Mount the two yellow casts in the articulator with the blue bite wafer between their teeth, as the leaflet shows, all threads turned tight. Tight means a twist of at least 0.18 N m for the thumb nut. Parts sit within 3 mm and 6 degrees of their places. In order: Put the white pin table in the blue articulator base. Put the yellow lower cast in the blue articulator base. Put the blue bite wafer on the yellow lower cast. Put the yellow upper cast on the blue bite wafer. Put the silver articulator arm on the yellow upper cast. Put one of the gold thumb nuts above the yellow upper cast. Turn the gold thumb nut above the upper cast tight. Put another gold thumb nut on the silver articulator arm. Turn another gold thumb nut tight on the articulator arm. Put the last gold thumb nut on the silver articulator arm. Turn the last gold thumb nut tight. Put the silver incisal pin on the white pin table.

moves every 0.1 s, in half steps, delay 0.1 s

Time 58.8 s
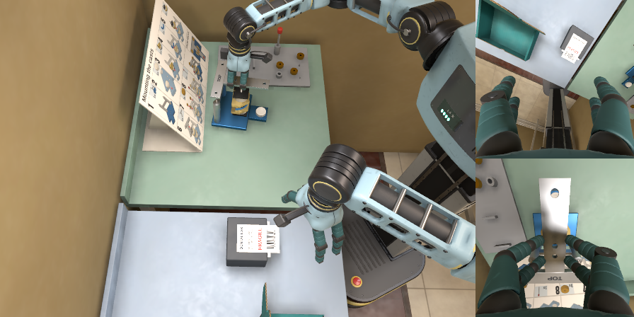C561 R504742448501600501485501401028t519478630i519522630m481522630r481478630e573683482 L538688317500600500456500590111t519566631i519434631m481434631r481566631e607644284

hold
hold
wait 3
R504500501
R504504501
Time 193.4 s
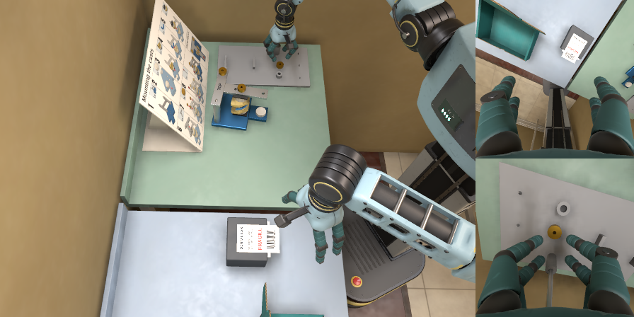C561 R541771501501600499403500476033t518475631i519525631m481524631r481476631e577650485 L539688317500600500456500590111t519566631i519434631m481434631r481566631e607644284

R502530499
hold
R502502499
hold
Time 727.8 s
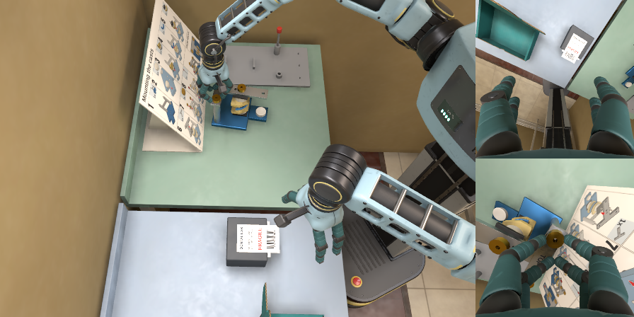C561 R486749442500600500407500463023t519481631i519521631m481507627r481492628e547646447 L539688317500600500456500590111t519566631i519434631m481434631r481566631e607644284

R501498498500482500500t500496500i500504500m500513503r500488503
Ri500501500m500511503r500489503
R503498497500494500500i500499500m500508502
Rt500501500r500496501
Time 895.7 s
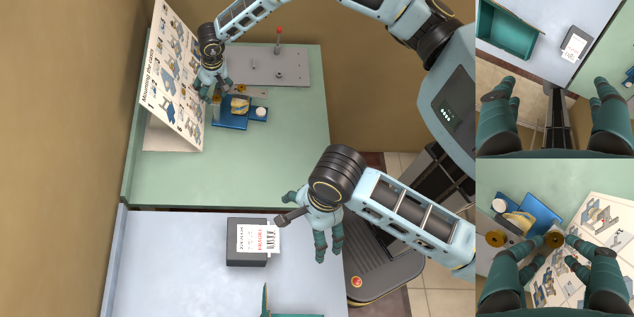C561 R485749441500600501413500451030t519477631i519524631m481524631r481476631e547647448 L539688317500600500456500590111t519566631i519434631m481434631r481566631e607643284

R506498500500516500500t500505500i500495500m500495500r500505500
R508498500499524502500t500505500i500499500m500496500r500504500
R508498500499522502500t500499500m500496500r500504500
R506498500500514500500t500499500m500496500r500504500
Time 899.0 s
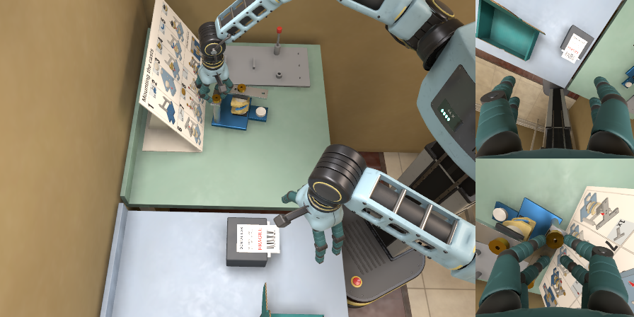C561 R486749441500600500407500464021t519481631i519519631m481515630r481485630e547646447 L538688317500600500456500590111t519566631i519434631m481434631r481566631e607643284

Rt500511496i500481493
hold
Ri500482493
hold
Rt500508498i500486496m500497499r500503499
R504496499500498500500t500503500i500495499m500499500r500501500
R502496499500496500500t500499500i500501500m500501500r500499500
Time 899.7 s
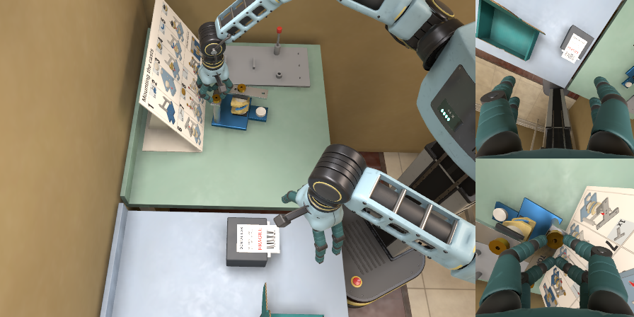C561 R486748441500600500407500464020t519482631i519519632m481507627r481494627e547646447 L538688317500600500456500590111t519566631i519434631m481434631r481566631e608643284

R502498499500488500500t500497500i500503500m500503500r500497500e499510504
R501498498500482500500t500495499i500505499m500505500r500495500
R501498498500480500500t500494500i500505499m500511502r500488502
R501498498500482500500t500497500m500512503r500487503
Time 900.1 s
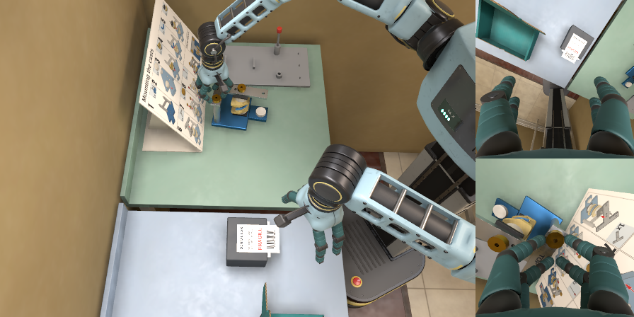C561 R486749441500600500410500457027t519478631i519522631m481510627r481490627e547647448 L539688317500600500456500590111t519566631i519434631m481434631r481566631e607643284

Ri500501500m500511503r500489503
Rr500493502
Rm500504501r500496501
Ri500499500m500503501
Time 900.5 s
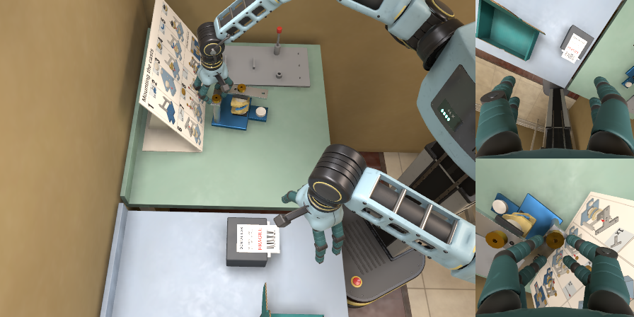C561 R485749441500600500413500451032t519476631i519524631m481522630r481478631e547648448 L539688317500600500456500590111t519566631i519434631m481434631r481566631e607643284

hold
Rr500499500
hold
Rt500504500i500495500m500495500r500504500
hold
R504498499501506502500t500504500i500495500m500495500
R506498500501516502500t500504500i500495500m500495500r500504500
R508496500500524500500t500502500i500501500m500495500r500504500
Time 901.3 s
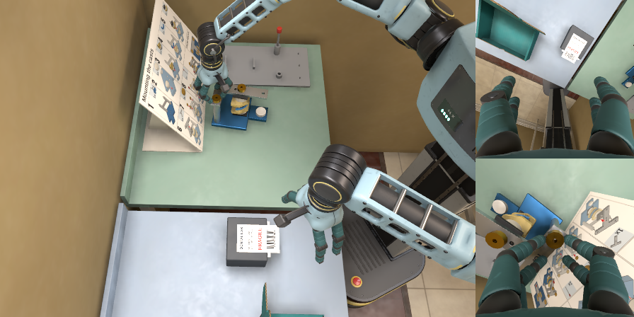C561 R485749441500600500412500453024t519480631i519520631m481519631r481481631e547647448 L538688317500600500456500590111t519566631i519434631m481434631r481566631e607643284

R508496500500520500500t500499500i500501500r500504500
R506498502500512500500t500502499i500495498m500497499r500502499
Rt500506498i500488497m500492497r500507498
Rt500511497i500482494m500486494r500513495
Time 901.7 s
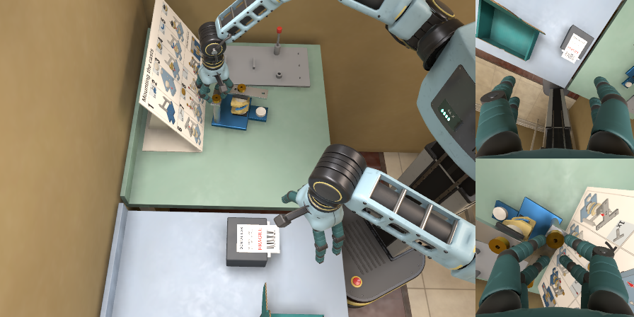C561 R486748441500600500407500463024t519480631i519521631m481515631r481484631e547646448 L539688317500600500456500590111t519566631i519434631m481434631r481566631e607643284

Rt500511497i500482494m500487494r500513495
R504498499
Ri500482494m500495498
hold
Rt500510496i500482493
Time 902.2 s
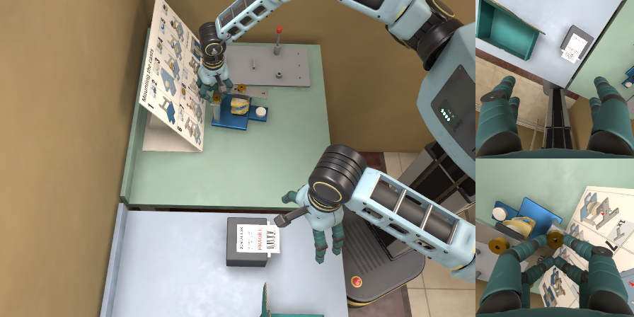C561 R486749441500600500407500463019t519482631i519518631m481505627r481493627e547646448 L539688317500600500456500590111t519566631i519434631m481434631r481566631e607643284

Rt500508497i500486495m500496498r500504498
R502498499500498500500t500503499i500495498m500499499r500501499
R502498499500494500500t500499500i500501500m500501500r500499500
R502498499500488500500t500497500i500503500m500503500r500497500
R501498498500484500500t500495500i500505500m500505500r500495500
R501498498500482500500t500494500i500506500m500512502r500489502
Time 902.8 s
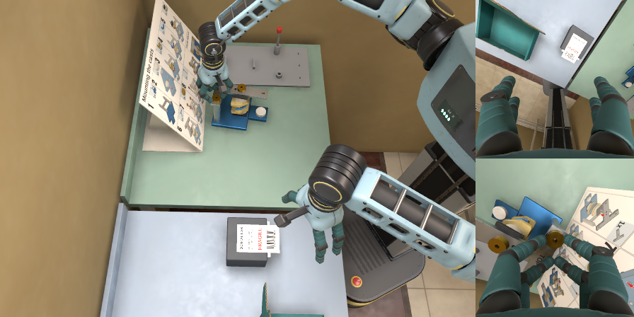C561 R486749441500600500409500459024t519480631i519521631m481507627r481491628e547647448 L539688317500600500456500590111t519566631i519434631m481434631r481566631e607643284

R501496498500482500500t500497500i500504500m500513503r500488503
R502496499500486500500i500501500m500512503r500490503
Rm500508502r500493502
hold
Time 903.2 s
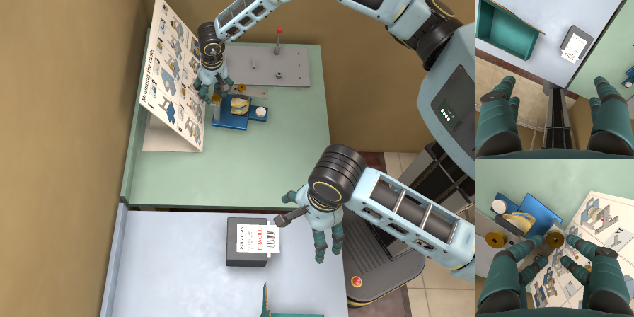C561 R485749441500600500413500450032t519476631i519525631m481520630r481480630e547647448 L538688317500600500456500590111t519566631i519434631m481434631r481566631e607643284

Ri500499500m500503501
hold
hold
R502498499500504500500t500509500i500494499m500495500r500504500
R504498499500508500500i500494500m500495500
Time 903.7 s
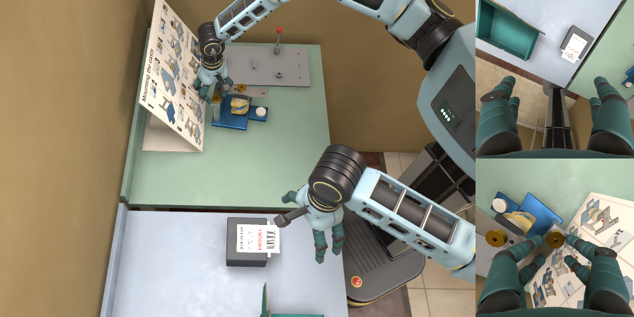C561 R485749441500600500413500450029t519478631i519523631m481523631r481477631e547648448 L539688317500600500456500590111t519566631i519434631m481434631r481566631e607643284

R506498500500516500500t500504500m500495500r500505500
R506498500501524502500t500498500i500500501m500495500r500504500
R506498500501522502500i500500499m500495500r500504500
R504498499500514500500t500503499i500496498m500498499r500502499
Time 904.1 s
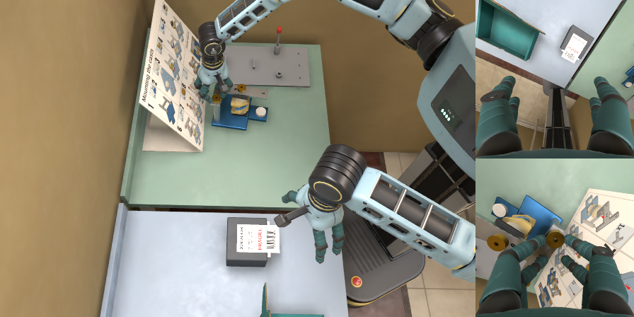C561 R486749441500600500409500459024t519480631i519521632m481517631r481482631e547647448 L539688317500600500456500590111t519566631i519434631m481434631r481566631e607643284

R504498499t500508498i500489496m500493497r500507497
R504498499500502500500t500512497i500484495m500488495r500512495
Rt500512496i500483494m500487495r500513495
hold
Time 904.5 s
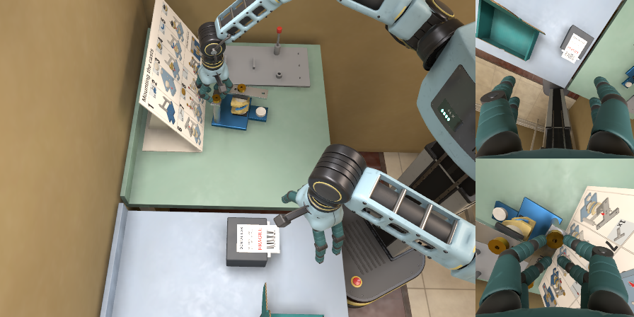C561 R486749441500600500407500463020t519482631i519519631m481507627r481492627e547647448 L539688317500600500456500590111t519566631i519434631m481434631r481566631e607643284

Ri500483494
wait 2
R502498499500498500500t500505498i500491497m500498499r500502499
R502498499500496500500t500501500i500501500m500499500r500499500
R502498499500490500500t500498500i500502500m500502500r500498500
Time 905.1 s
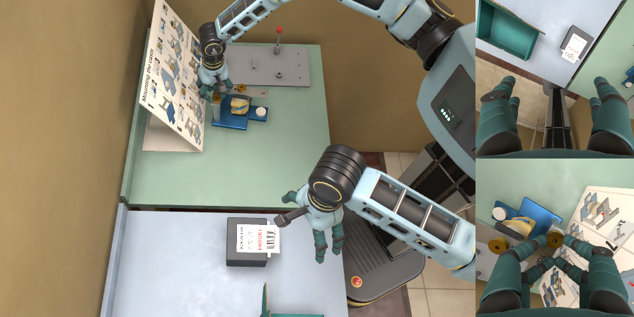C561 R486749441500600500407500462021t519482631i519519631m481506627r481493627e547647448 L539688317500600500456500590111t519566631i519434631m481434631r481566631e607643284

R501498498500484500500t500496500i500504500m500504500r500496500
R501498498500480500500t500494500i500506500m500511502r500491502
R501498498500480500500i500506500m500513503r500489503
Rt500498500i500501500m500512503r500489503
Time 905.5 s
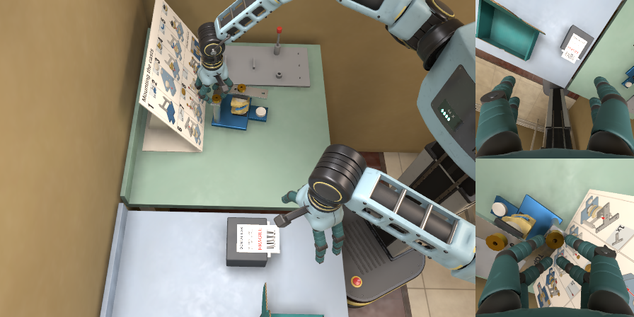C561 R485749441500600500412500453032t519476631i519524631m481514629r481486628e547647448 L538688317500600500456500590111t519566631i519434631m481434631r481566631e607643284

Rm500509502r500492502
Rr500494501
Ri500499500r500496501
Rm500502501
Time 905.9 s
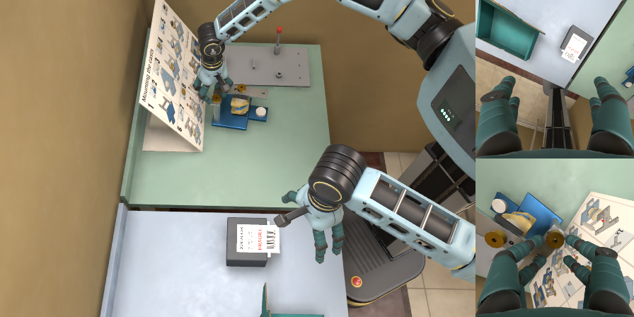C561 R485749441500600500413500451031t519476631i519524631m481522630r481478630e547647448 L539688317500600500456500590111t519566631i519434631m481434631r481566631e607643284

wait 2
R504496499500502500500t500504500i500496500m500495500r500504500
R504496499500506500500
R506496500500516500500t500504500i500496500m500495500r500504500
R506496500500524500500t500504500i500496500m500495500r500504500
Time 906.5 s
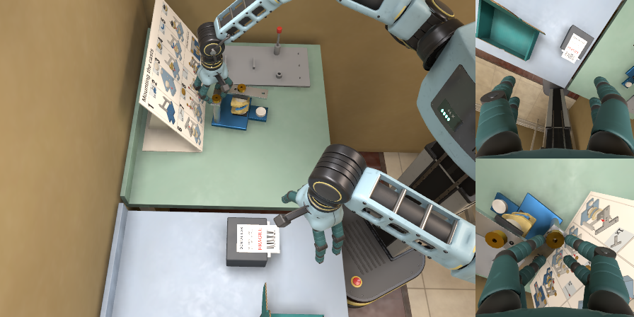C561 R485749441500600500412500453025t519479631i519521631m481520631r481479631e547647448 L539688317500600500456500590111t519566631i519434631m481434631r481566631e607643284

R506496500500522500500t500504500i500499500m500495500r500504500
R506498500500514500500t500499500i500501500r500504500
Rt500502499i500497499m500498499r500501499
Rt500506498i500491497m500493497r500507498
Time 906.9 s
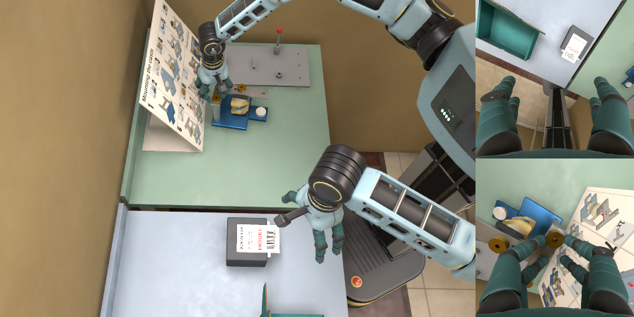C561 R486748441500600500407500463024t519480631i519521631m481515631r481483631e547647448 L539688317500600500456500590111t519566631i519434631m481434631r481566631e607643284

Rt500511497i500484495m500487495r500512496
Rt500511496i500483494m500486494r500514495
Ri500483494
Rt500511496
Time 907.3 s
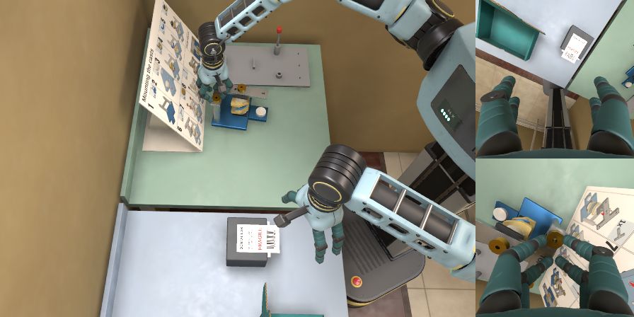C561 R486749441500600500407500463020t519482631i519519630m481506627r481492628e547647448 L538688317500600500456500590111t519566631i519434631m481434631r481566631e607643284

Rm500495498
Rt500508497i500487496m500496498r500504498
Rt500503499i500496499m500499499r500501499
R502496499499496502500t500499500i500501500m500501500r500499500
R501496498499490502500t500497500i500503500m500503500r500497500
R501498498500482500500t500495500i500505500m500505501r500495501
R501498498502480501500t500494500i500506500m500512502r500489502
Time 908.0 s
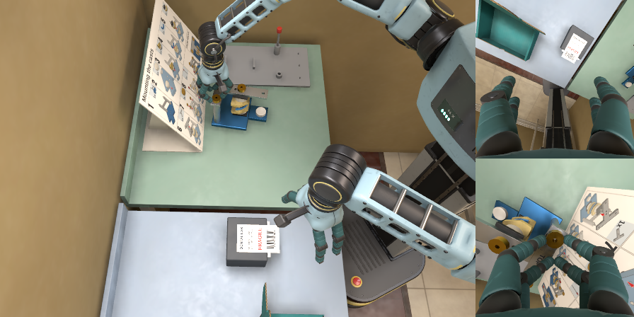C561 R486748441500600500408500461023t519481631i519520631m481507627r481491628e547647448 L539688317500600500456500590111t519566631i519434631m481434631r481566631e607643284

R501498498502480501500i500503500m500513503r500488502
Rt500499500i500501500m500512503r500490502
Ri500499500m500508502r500493501
Rm500505501r500496501
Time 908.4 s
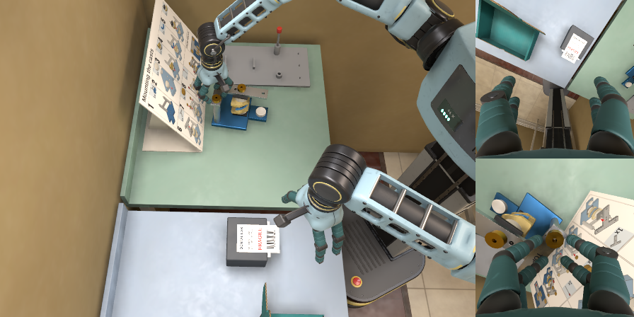C561 R485749441500600500413500451033t519475631i519525631m481520630r481480630e547647448 L538688317500600500456500590111t519566631i519434631m481434631r481566631e607643284

hold
hold
R504498499500502500500t500509500i500490500m500496500r500504500
R504498499500506500500i500495500
R506498500500516500500t500504500i500495500e499506502
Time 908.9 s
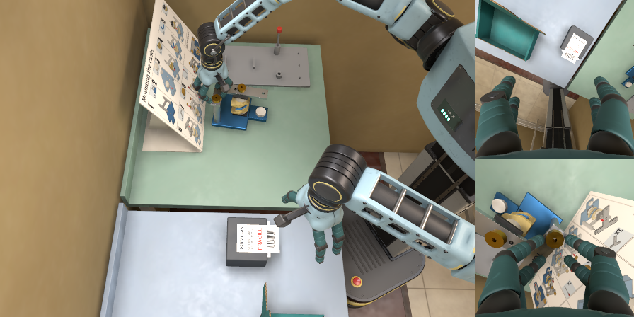C561 R485749441500600500413500451024t519480631i519521631m481522631r481478631e547647448 L539688317500600500456500590111t519566631i519434631m481434631r481566631e607643284

R508498500500524500500t500498500i500501500m500496501r500504501
R506498500500522500500m500496501
R506498500500516500500r500504501
Rt500503499i500495499m500497499r500502499
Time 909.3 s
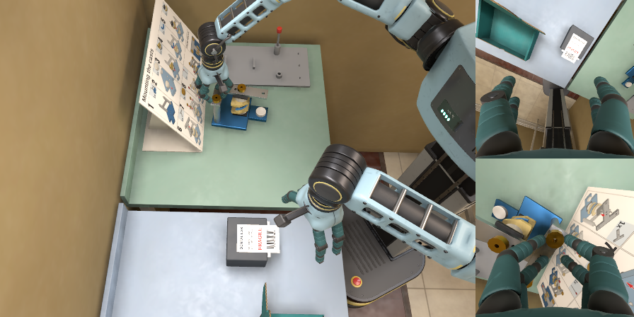C561 R486749441500600500407500463025t519479631i519521631m481516632r481483631e547647448 L538688317500600500456500590111t519566631i519434631m481434631r481566631e607643284

Rt500508498i500488496m500492496r500508496
Rt500504500i500495500m500499500r500502500
Rt500501500i500497499m500497500r500503500
Rt500504498i500490497m500493498r500506498
Rt500509497i500484494m500487495r500513495
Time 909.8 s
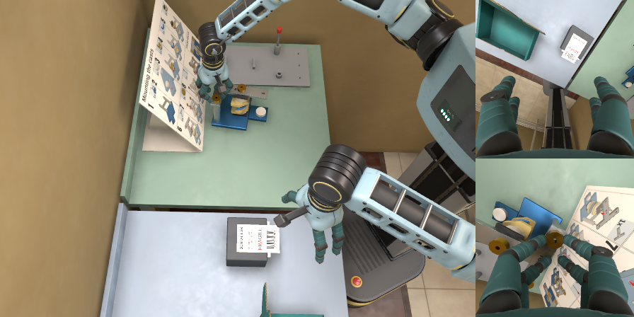C561 R486749441500600500407500464022t519481631i519519631m481513630r481487630e548647448 L539688317500600500456500590111t519566631i519434631m481434631r481566631e607643284

Rt500509496i500483493m500487494r500513494
Rt500507498i500488495m500494497r500506497
R504498499500498500500t500502499i500496499m500501500r500499500
R502498499500496500500t500498500i500502500m500505501r500495501
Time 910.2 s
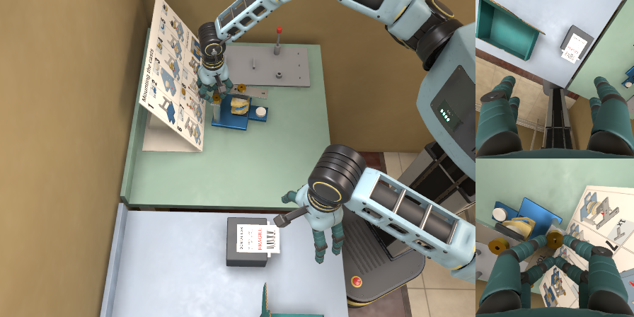C561 R486749441500600500407500464020t519482630i519518631m481506628r481493628e547647448 L538688317500600500456500590111t519566631i519434631m481434631r481566631e607643284

R502498499500488500500t500496500i500504500m500507501r500493501
R501498498500482500500t500495500i500506500m500508501r500492501
R501498498500480500500t500494501m500512502r500489502
R501496498500482500500t500498501i500502500m500511502r500490502
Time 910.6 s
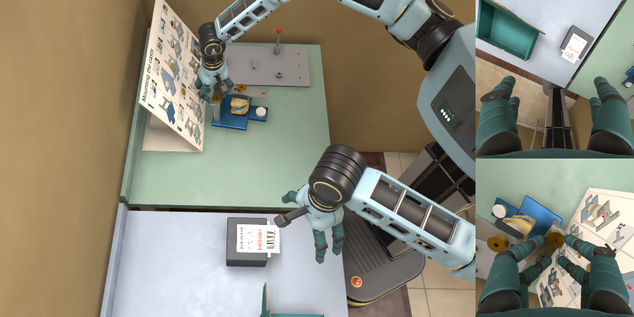C561 R486749441500600500410500456031t519477630i519524631m481514629r481485629e547648448 L539688317500600500456500590111t519566631i519434631m481434631r481566631e607643284

R502496499499488502500r500492502
Rm500505501r500495501
hold
Rm500502500r500498500
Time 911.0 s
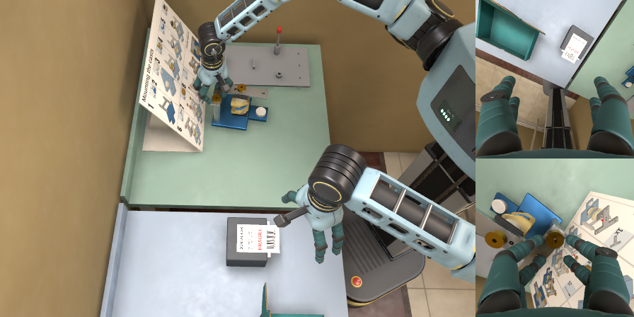C561 R485749441499600500413499451031t519476631i519524631m481523631r481477631e548647449 L539688317500600500456500590111t519566631i519434631m481434631r481566631e607643284

hold
R502498499
hold
Rt500505500i500495500m500495500r500504500
R504498499500502500500
R504498499500506500500t500505500i500495500r500504500
R506498500500516500500t500505500i500495500m500496500r500504500
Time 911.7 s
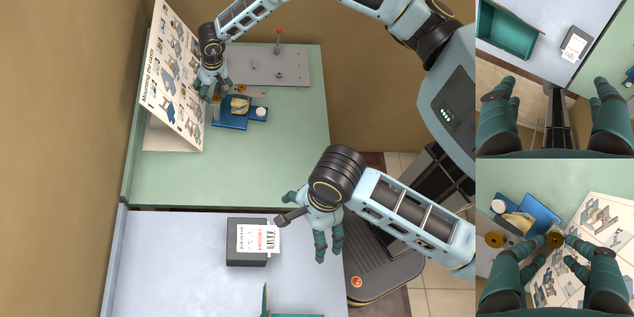C561 R485749441500600500412500452024t519480631i519521631m481520631r481479631e547648449 L539688317500600500456500590111t519566631i519434631m481434631r481566631e607643284

R506498500500524500500t500500499i500500499m500496500r500504500
R506498500500520500500i500500499m500496500r500504500
R504498499500512500500t500503499i500497499m500498500r500501500
Rt500508498i500490497m500493497r500507497
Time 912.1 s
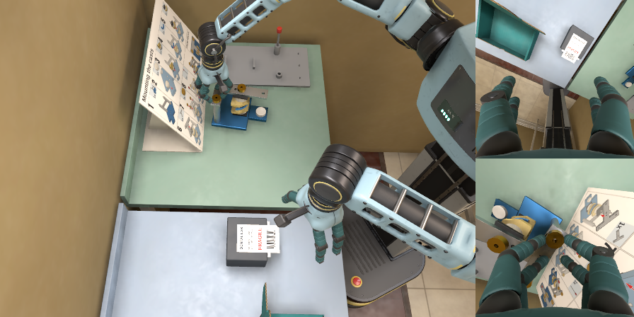C561 R486749441500600500408500462024t519480631i519521631m481516631r481483631e547647448 L539688317500600500456500590111t519566631i519434631m481434631r481566631e607643284

R504496499t500512497i500484495m500488495r500512495
Rt500513496i500483494m500487494r500514494
Rt500512496r500509496
Ri500483494m500495498
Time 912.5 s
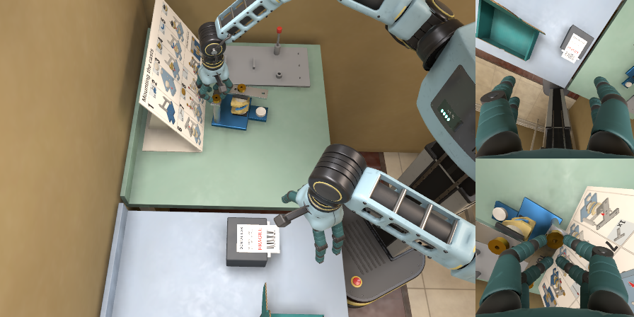C561 R486749441500600500407500463020t519483631i519519630m481506627r481493627e547647448 L539688317500600500456500590111t519566631i519434631m481434631r481566631e607643284

Rt500508497i500487496m500497499r500503499
R502496499500498500500t500503499i500496499m500499500r500501500
R502498499500496500500t500499500i500501500m500501500r500499500
R502498499500488500500t500497500i500503500m500503500r500497500
R501498498500482500500t500495500i500505500m500505500r500495500
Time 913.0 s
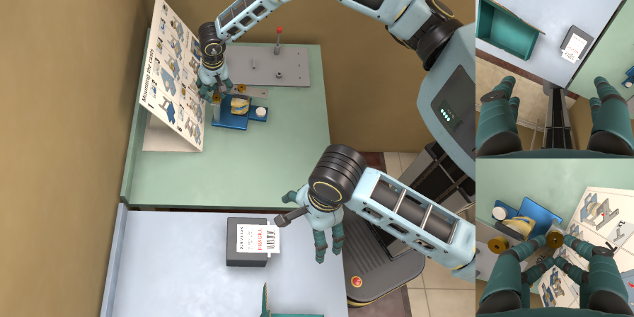C561 R486749441500600500408500460023t519481631i519520631m481507627r481492627e547647448 L539688317500600500456500590111t519566631i519434631m481434631r481566631e607643284

R501498498500480500500t500495500i500506500m500511502r500489502
R501498498500482500500i500504500m500513503r500488503
Rt500499500i500501500m500511503r500489503
R502496499i500499500m500508502
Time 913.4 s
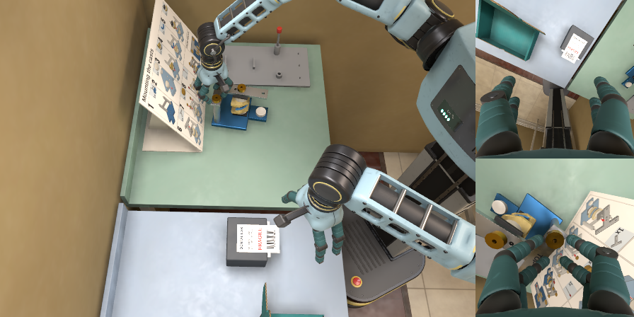C561 R485749441500600500413500451033t519476631i519525631m481519629r481481629e547648448 L538688317500600500456500590111t519566631i519434631m481434631r481566631e607643284

hold
Rm500503501r500497501
Rr500498501
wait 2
R504498499500502500500t500505500i500490500m500495500r500505500
R504498499500506500500r500505500
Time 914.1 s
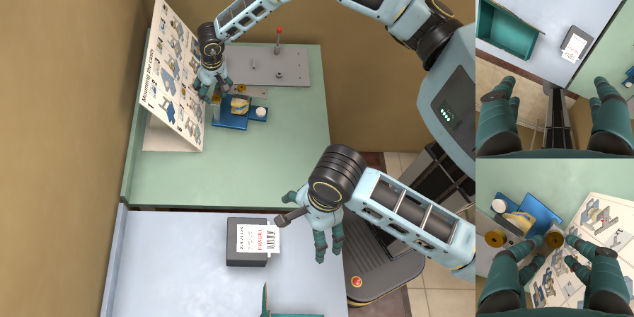C561 R485749441500600500413500451031t519476631i519524631m481524631r481476631e547648448 L539688317500600500456500590111t519566631i519434631m481434631r481566631e607643284

R506498500500516500500t500505500i500495500r500505500
R508498500500524500500t500502500i500501500m500495500r500505500
R508498500500522500500t500499500m500496500r500505500
Rt500502499i500494498m500497499r500503499
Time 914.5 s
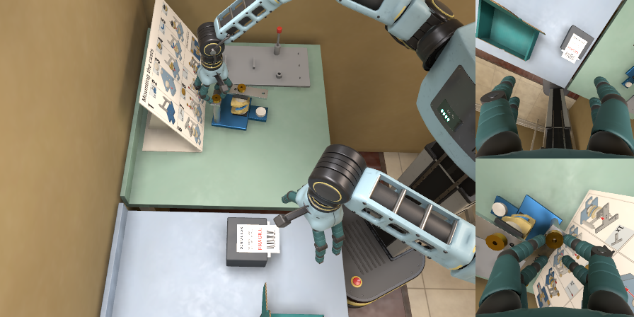C561 R486749441500600500409500459023t519480631i519520632m481518631r481482631e547647448 L539688317500600500456500590111t519566631i519434631m481434631r481566631e607643284

R504498499502506501500t500507498i500487496m500493497r500508497
Rt500512496i500481493m500487494r500513494
Ri500481493m500487494r500513494
Rt500511496m500491496r500509496
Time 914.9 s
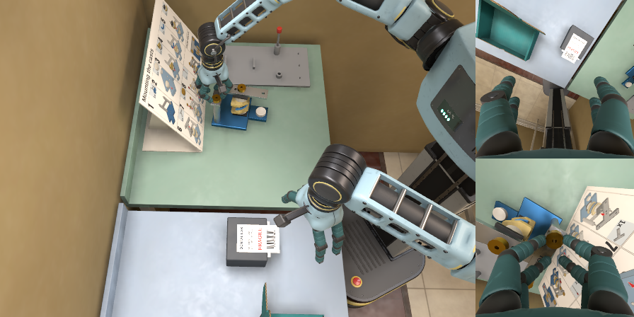C561 R486749441500600500407500463020t519482631i519518631m481509628r481492628e547647448 L538688317500600500456500590111t519566631i519434631m481434631r481566631e607643284

hold
Rm500496499r500504499
hold
Rt500508497i500486495m500497499r500503499
R504496499500498500500t500503499i500495498m500499499r500501499
R504496499500494500500t500499500i500501500m500501500r500499500
R502496499500488500500t500497500i500503500m500503500r500497500
R502498499500482500500t500495500i500504500m500505500r500495500
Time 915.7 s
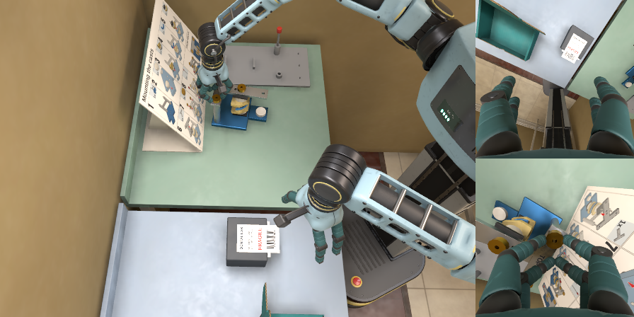C561 R486749441500600500408500461022t519481631i519520631m481508627r481493627e547647448 L538688317500600500456500590111t519566631i519434631m481434631r481566631e608643284

R501498498500482500500
R501498498500482500500t500499500
Rm500505501r500494501
R502496499499494502500t500500501i500501500m500508503r500491503
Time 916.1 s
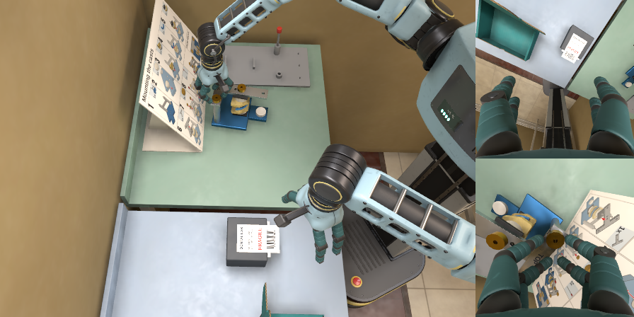C561 R485749441500600500412501452029t519477631i519523631m481512627r481489627e547648448 L539688317500600500456500590111t519566631i519434631m481434631r481566631e607643284

Rm500509503r500490503
Rt500499500m500508503r500492503
Rm500506502r500495502
Rr500497501
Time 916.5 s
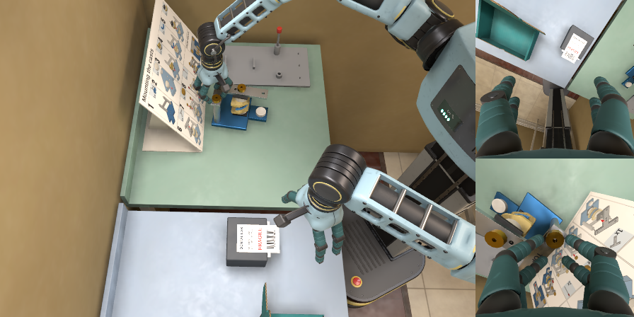C561 R485749441500600500413500451030t519477631i519523631m481521630r481479630e547647448 L539688317500600500456500590111t519566631i519434631m481434631r481566631e607643284

hold
Rt500504500i500495500m500496500r500504500
R504498499500502500500
R504498499500506500500t500504500i500495500
R506498500500516500500t500504500i500499500m500496500r500504500
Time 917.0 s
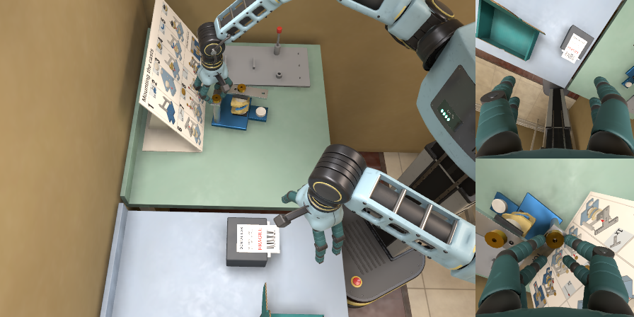C561 R485749441500600500413500452024t519480631i519520631m481519631r481481631e547647448 L538688317500600500456500590111t519566631i519434631m481434631r481566631e607643284

R508498500500524500500t500499500m500496500r500504500
R506498500500522500500t499500500i500498499m500498500r500501500
R506498500500514500500t500504499i500492498m500495499r500505499
Rt500509497i500486495m500490496r500510496
